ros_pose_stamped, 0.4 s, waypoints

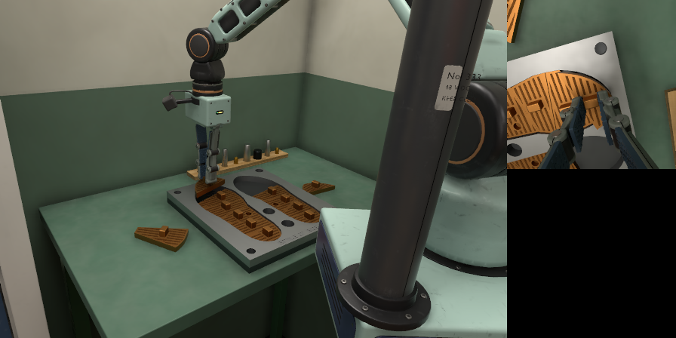R 425 359 929, 0 0 -100, 79 61 0, 19. Base. Camera -376 280 1284, 92 -3 -39, -1 -100 5
pose: {position: {x: 0.4252, y: 0.3586, z: 0.9292}, orientation: {x: 0.443, y: 0.897, z: -0.001, w: 0.003}}
gripper: {position: 0.0194}
base: {forward: 0.0000, left: 0.0000, turn_left: 0.000}

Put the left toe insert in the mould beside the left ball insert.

pose: {position: {x: 0.4243, y: 0.3583, z: 0.9269}, orientation: {x: 0.444, y: 0.896, z: -0.001, w: 0.003}}
gripper: {position: 0.0094}
base: {forward: -0.0004, left: 0.0000, turn_left: 0.000}
